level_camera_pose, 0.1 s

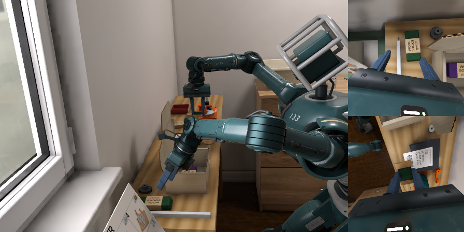R 70 490 1489, 0 100 -1, -99 0 14, 31. L -65 574 1056, -51 86 3, 35 17 92, 78. Base. Camera 1484, -2 32 95, 100 7 0
R517623622500600499401500514031 L484644514449586503535517592078 B500500500

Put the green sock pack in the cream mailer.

R517623622500600499401500514022 L481653515447585503516506599078
